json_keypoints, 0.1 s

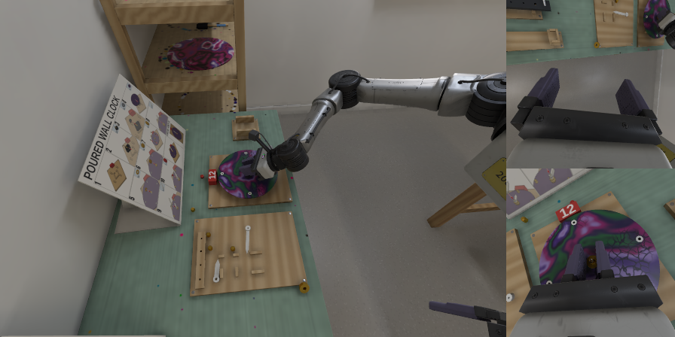R 652 -336 49, 74 -34 -58, -41 -91 0, 19. L 467 191 274, 43 -39 -81, -35 -90 25, 94. Base. Camera 719 145 659, -11 -61 -79, -98 18 1
{"right": {"points": [562.9, -295.6, 118.2, 660.1, -318.0, 48.6, 644.0, -353.7, 48.6]}, "left": {"points": [414.5, 238.2, 371.3, 446.5, 139.5, 288.4, 486.6, 242.3, 259.8]}, "base": [0.0, 0.0, 0.000]}

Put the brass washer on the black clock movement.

{"right": {"points": [563.0, -295.6, 118.5, 663.3, -311.1, 48.9, 640.9, -360.6, 49.0]}, "base": [-0.1, 0.1, 0.000]}
